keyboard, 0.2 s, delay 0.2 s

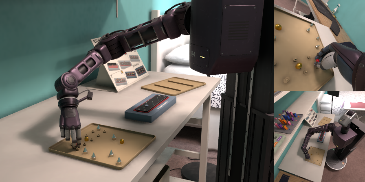R -198 458 989, 0 100 0, 27 0 -96, 7, tips 13 30 105, 20 48 106, 5 50 105, -8 34 53, -17 33 48. Base. Camera 475, 0 27 96, 100 0 0

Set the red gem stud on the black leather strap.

> r6 x7 thumb 0 -1 0 index 1 1 0 ring 0 0 -1 little 0 0 -1
